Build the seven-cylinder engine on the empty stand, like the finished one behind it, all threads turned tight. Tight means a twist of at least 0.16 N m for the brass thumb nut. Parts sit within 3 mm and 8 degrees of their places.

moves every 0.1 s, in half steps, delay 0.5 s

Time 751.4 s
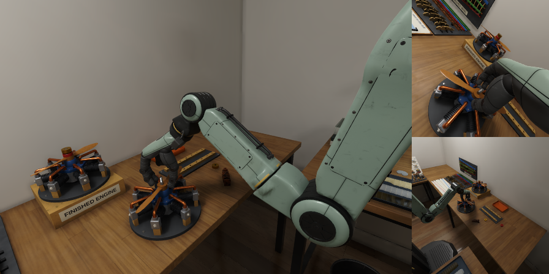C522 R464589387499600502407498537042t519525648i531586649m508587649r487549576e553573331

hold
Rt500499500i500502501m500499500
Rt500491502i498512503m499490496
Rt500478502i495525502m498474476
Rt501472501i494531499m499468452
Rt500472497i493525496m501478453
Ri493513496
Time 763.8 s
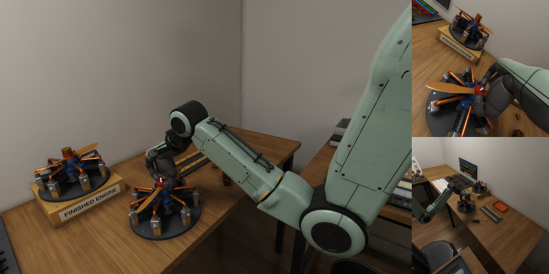C522 R464593388498600503430497572018t523530629i524581631m508554576r486552567e555574327

R500488500
R500494500
hold
hold
Rm500501501
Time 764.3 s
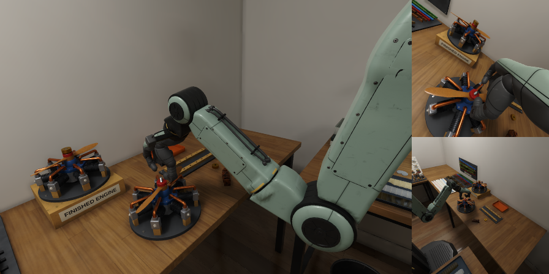C522 R464584388498600503430496571026t522525629i522588630m508552588r487549578e551573329

hold
Rt501498504i500504506m500500505
Rt501489514i501516516m499502524
Rt500475519i502529518m499527549
Rt498468513i504530510m500564552
Rt498475504i506515503m501561532
Rt498487499i506507500m502537509
Rm501519500
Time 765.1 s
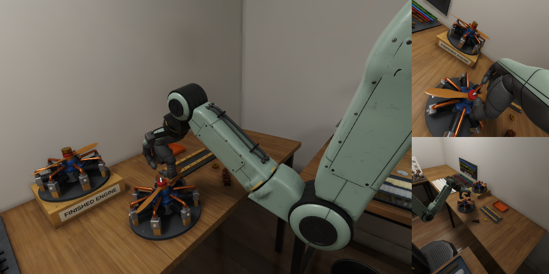C522 R464583388498600503430497572027t522524630i522589632m507553591r487548580e551573329

hold
Ri501501500
R500498500
R500492500e500490500
R500480500e500478500
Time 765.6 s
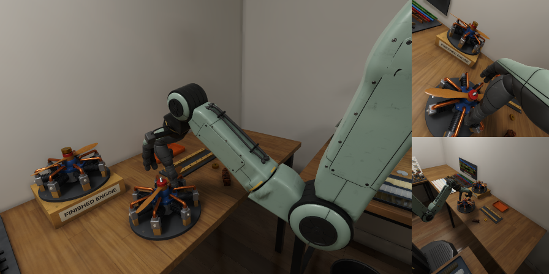C522 R464583388498600503430497572111t521489648i528623650m508615650r487548580e551573329

R500468500e500466500
R500458500e498460502
R500450500e494458504
R500452500e496460502
R500458500e498460502
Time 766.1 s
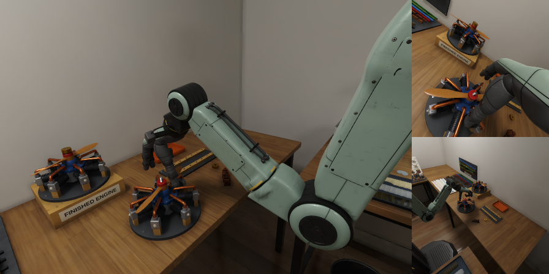C522 R464582388498600503430497572115t520487648i531625649m508625650r487548580e550572329

R500460500e500460500
R500460500e500460500
R500462500e500460500
R500462500e500460500
R500460500e500460500
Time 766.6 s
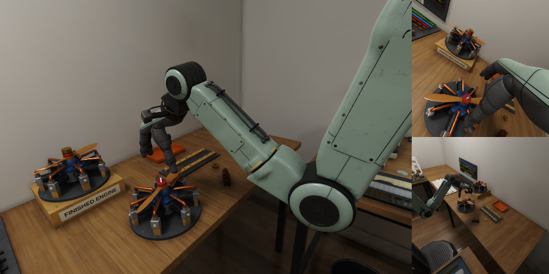C522 R464570388498600503430497572115t520487648i531625649m508625650r487548580e550562330

R500460500e500460500
R500460500e500460500
R500460500e500460500
R500460500e500460500
R500462500e500460500
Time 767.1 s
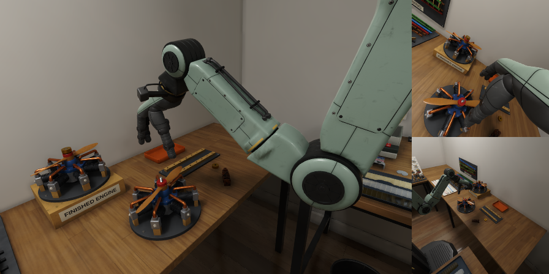C522 R464559388498600503430497572115t520487648i531625649m508625650r487548580e550551330

R500462500e502460500
R500466500e502460498
R500472500e506462496
R500482500e506474498
hold
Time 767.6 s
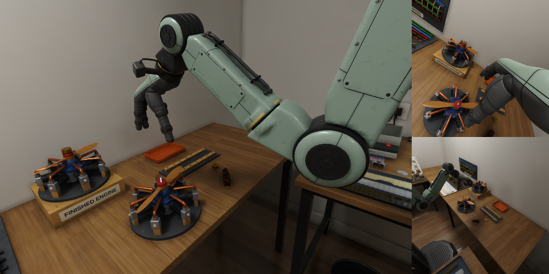C522 R464548388498600503430497572115t520487648i531625649m508625650r487548580e550539330

hold
hold
hold
hold
R504506504t500506501i500498501m500498500
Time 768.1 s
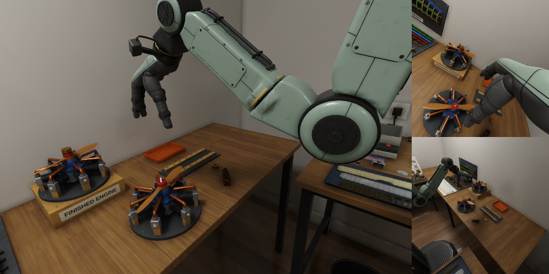C522 R464540388498600503430497571115t520487648i531625649m508625650r487548580e551529329

R509518512500498500500t500510501i500494501m500494500
R519542529500494500500t499512501i500491501m500491500
R530566549500490500500t499511500i500491500m500490500
R547586572500486500500t500511500i500491499m500490500
R560594591500484500500t500511500i500490500m500489500
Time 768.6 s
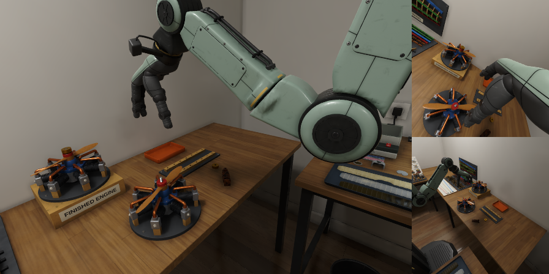C522 R464540388498600503430497571115t520488648i531625649m508625650r487548580e551529329

R566598601498482500500t500511500i500490500m500489500
R567600605500482500500t500511500i500490500m500489500
R564596601500482500500t500503500i500489500m500489500
R562588595500482498500t500502500i500496500m500495500
R558580588502484498500t500502500i500496500m500495500
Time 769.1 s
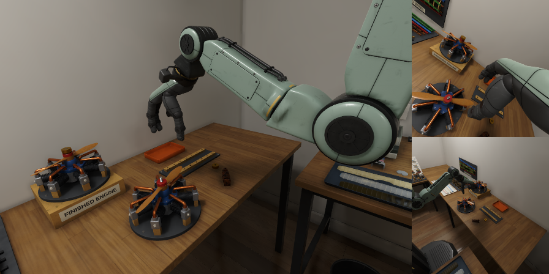C522 R472557401499600502424498565086t520506649i530610650m508611650r487548580e557530328

R551570578502486500500i500497500
R547564574502488500500t500500499i500499500m500499500
R545556570502488498500t500505499i500496499m500497499r500500498
R541546564502488498500t500501500i500499500m500499500r500500501
R534542557502490500500t500503500i500498500m500498500r500500499
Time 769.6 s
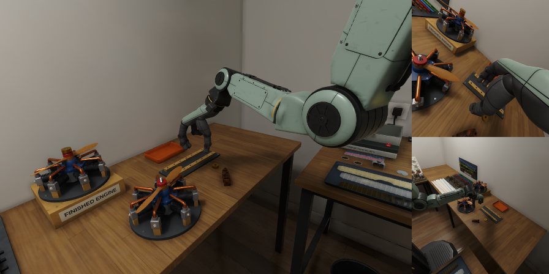C522 R490583428499600499414500550062t520516649i530597650m508597650r487548580e558529339

R526542539500494500500t500499500i500501500m500501500r500500501
R515536521500496500500t500499500
R506524510
R502514502
R500506498
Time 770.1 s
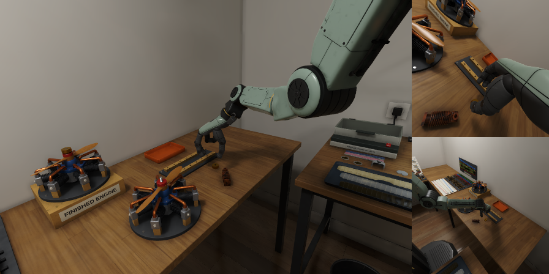C522 R502599447500600500408500539055t520519648i530593650m508593650r487548579e556522358

R498502500
hold
hold
hold
hold
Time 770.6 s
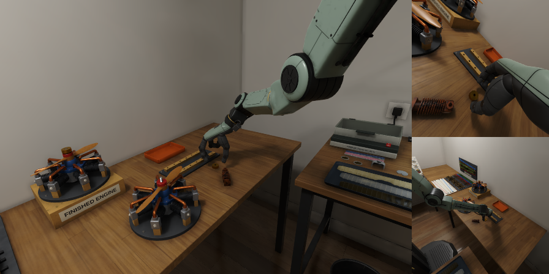C522 R505607452500600499407500537056t520519648i530594650m508594649r487548580e556517369

R500506498500502500500t500503500i500497500m500497500
R500512500500506500500t500505500i500495500m500496500
R500518500m500496500
R500522500t500504500i500496500m500496500
R500522500t500503500i500496500m500496500
R500520500t500503500i500496500m500496500
R500514498t500503500i500496500m500496500
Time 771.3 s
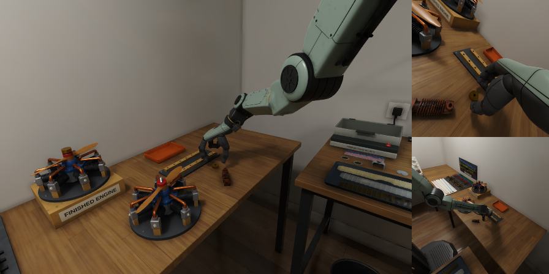C522 R505607452500600500407500537055t520519648i530593650m508593649r487548580e555517369

R500508500t500503500i500496500m500496500
Rt500503500i500496500m500496500
Rt500504500i500496500m500496500
Ri500496500m500496500
Rt500504500i500496500m500496500
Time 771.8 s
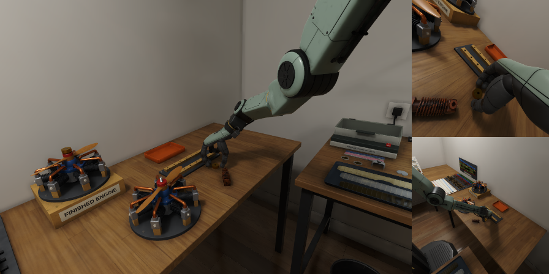C522 R505613452500600499408500539042t520525648i530586650m508586649r487548580e555515372

Rt500504500i500496500m500496500
Rt499504500i500496500m500496500
Rt499504500i500496500m500496500
Rt500505500i500496500m500501500
Rt499500500i500495500
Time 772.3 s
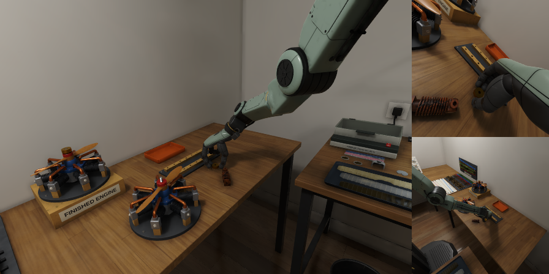C522 R505614452500600500408500539031t520530649i530580650m508580649r487548580e554514373

Rt500504499i500499499m500498499
Rt501510498i499497499m500494499r500500497
R500494500m500495499r500500496
R500482498t501510498i499496499
R496458494500494500500t501510497i499494498m500494498r500500497
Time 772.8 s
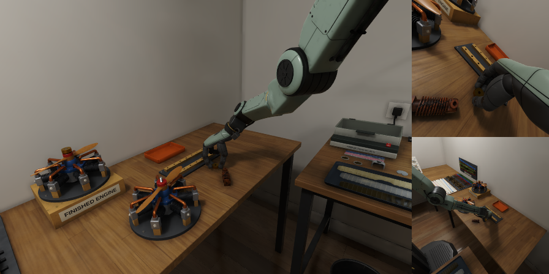C522 R505614452500600500408500539023t520533649i531574650m508576650r487548580e554514373

R489434486502488500500t501512497r500500497
R481418469500474500500t501514496i499493498m500493497r500500497
R470410449498458500500t501515496i499493498m500492497r500501497
R455406430498442500500t501517495i499492497m500491496r500501497
R442406412498426500500r500501497
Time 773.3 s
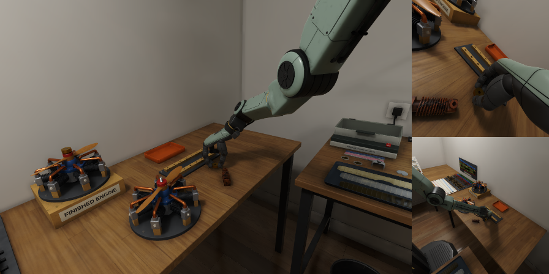C522 R505612452500600500408500539021t520535649i530574650m508576650r487548576e555516371

R436420401498416498500r500501497
R431442397498414498500
R431466395496412500500
R431486395496412500500r500502499
R431496395496412500500
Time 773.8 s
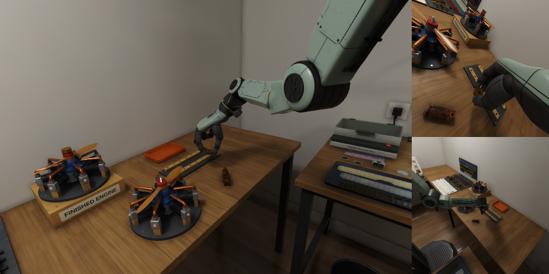C522 R498590441500600501400500508020t520535649i530573650m508575650r487549571e555521362

R431498397496412500500
R438500405496420500500
R446500418498432500500
R461504440498450500500
R476510463498470500500
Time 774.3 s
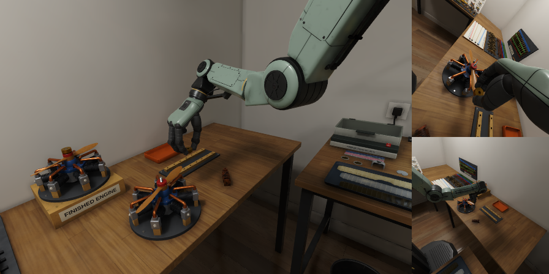C522 R480576412500600501426501433020t520535649i531573649m508575649r487551568e543518362

R489514482498484500500
R496512494
R500508498t502514496i499494498m499493497
Rt501511497i499495499m499494498r500500499
R500502500
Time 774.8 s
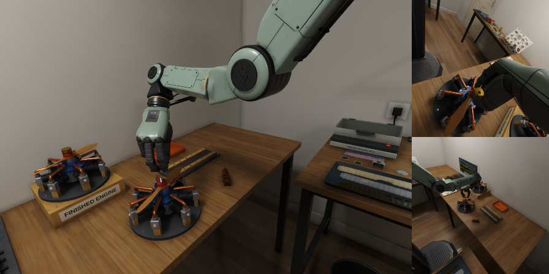C522 R465577389500600501484501401020t520535649i531573649m508575649r487552568e526512360

hold
hold
hold
R500504500500500502500
R500508500500500504500
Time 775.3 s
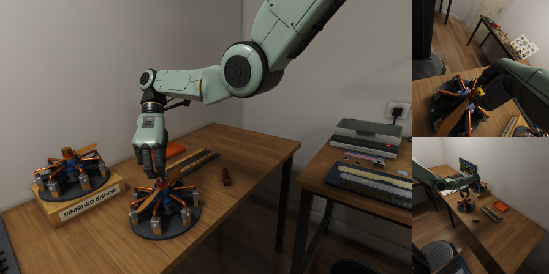C522 R463580387500600500492500400020t520535648i531573649m508575649r487552568e523510360

R500508500
R500508500
R500508500
R500510500
R500510500
R500508500
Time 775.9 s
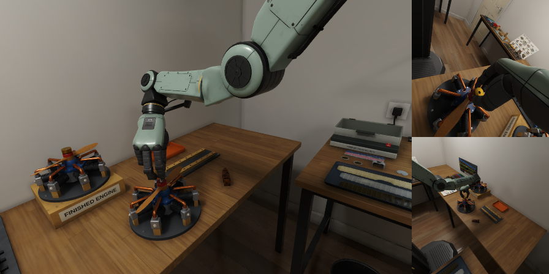C522 R463581387499600500491500400020t520535648i530574650m508575650r487552567e523511360

R500504500
Rt500514496i499494498m500493497
Rt501515496i499493498
Rt501517495m500492496
Ri499493498m500492497
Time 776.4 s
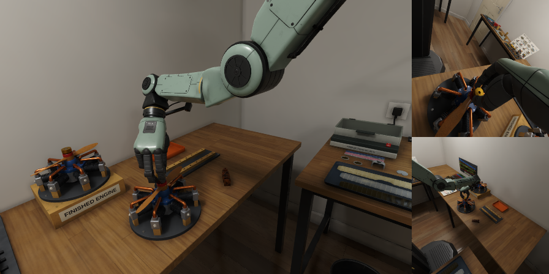C522 R463584387499600500491500400020t520535648i530573650m508575650r487552567e523510360

R500502500500508500500
R500502498500518500500
R500502498500536500500
R500502500500552500500
R500502500500570500500
R500502498502584502500
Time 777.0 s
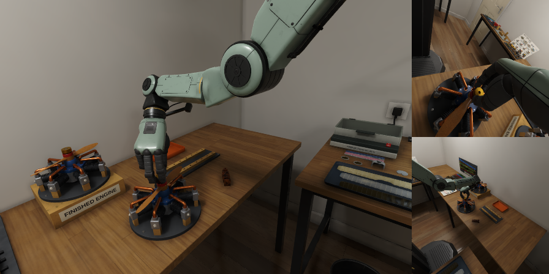C522 R463584387499600500491500400020t520535648i531573650m508575649r487552567e523510361

R500502500502588502500
R498502500500588502500
R498502500500584500500
R500502500500580500500
R500502500502574502500
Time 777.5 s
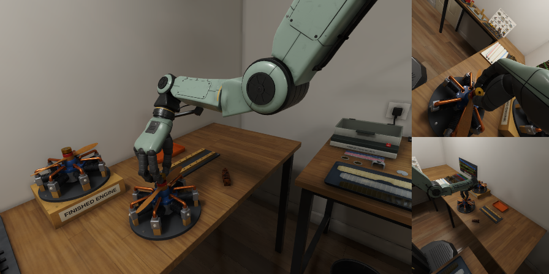C522 R463584387499600501446500416020t520535648i531573650m508575649r487552567e533518355

R500502500502568502500
R500502500502564500500
R498502500502560500500
R500502500500558500500
R500502500500556502500
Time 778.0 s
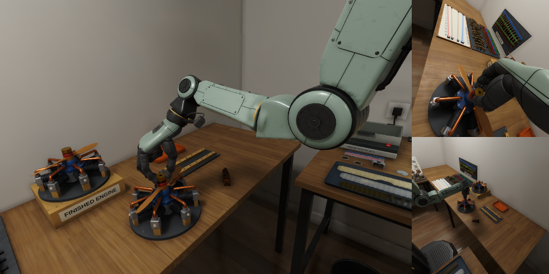C522 R463584387500600501402500480020t520535648i531573650m508575649r487552567e550528337

R500502500502554500500
R500502500502552500500
R500502500500552500500
R500502500500552500500
R500502502500554498500
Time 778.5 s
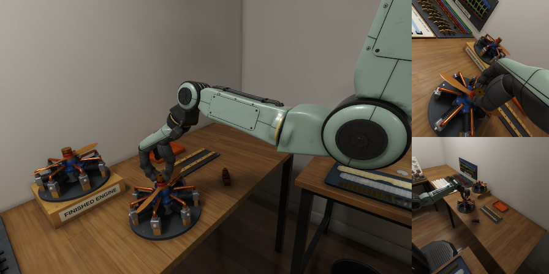C522 R463584387500600501407500538020t519535648i531573650m508575649r487552567e559531326

R500502500500556498500
R500502500500558498500
R500502500500562500500
R500502500500568500500
R500502500500572498500
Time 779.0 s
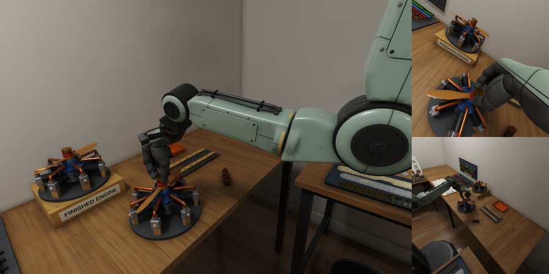C522 R463584387500600501437500578020t519535648i531573650m508575649r487552567e560531323

R500502502500576498500
R500502502498582498500
R500502500498586500500
R500502500500586500500
R500502500498584498500
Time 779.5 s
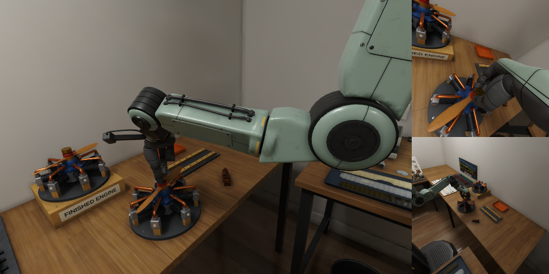C522 R463584387501600501493499600020t519535648i531573650m508575649r487552567e551530325

R500502500498574498500
R500502500498562498500
R502502500498546500500
R502502500500528500500
R500502500500516500500
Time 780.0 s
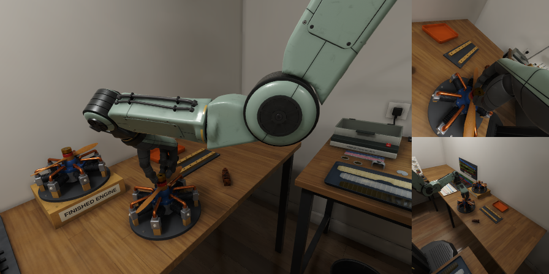C522 R463584387501600500567500574020t519535648i531573650m508575649r487552567e529522332

R500502500
hold
hold
R500502500498496500500t502511497i499495498m500493497
Rt500503499i500498499m500498499
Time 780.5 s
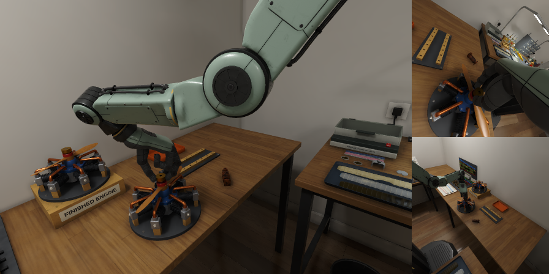C522 R463584387501600500593499537020t520535648i531573650m508575649r487552567e514513340

R500502500500496502500t500499500i500501500m500501500
R500502500500494502500
R500502500498488502500i500501500m500501500
R500502500498480504500t499500500i500501500m500501500
R500502500498464504500t499497500i500504500m500504500
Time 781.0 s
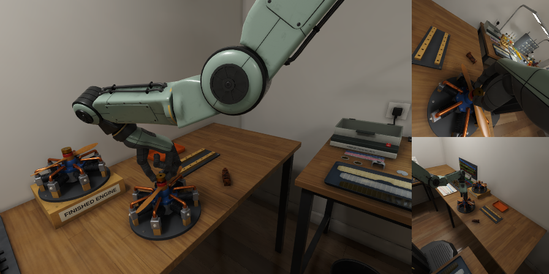C522 R463584387502600498593499537020t520535648i531573650m508575649r487552567e513512340

R500500502498448504500t499494500i500509500m500507500r500498504
R500500500496432504500t499494500m500505500r500498506
R500500500496422504500t500498500i500504500r500499506
R500500500498418506500t500501500r500499507
R500500500500416506500r500499506
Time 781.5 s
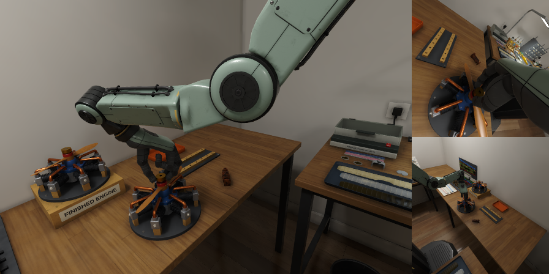C522 R463585387499600497587502549024t520533649i531575650m508577649r487552567e517515339

R500500500500418504500r500498505
R498500500500424504500r500499503
R498500500500428502500
R498500500500432502500
R498500500500436502500
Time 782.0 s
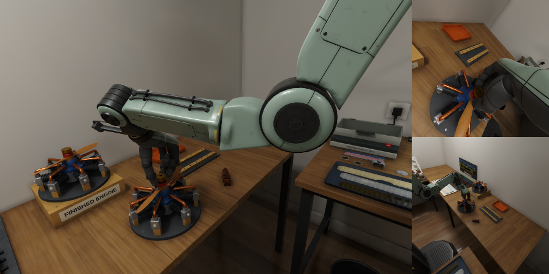C522 R463585387499600493535507593035t519528648i531583650m508583649r487550576e535525331

R500500500500438502500
R500500500500440502500
R498500500500442502500
R498500498500442502500
R500500500500442502500
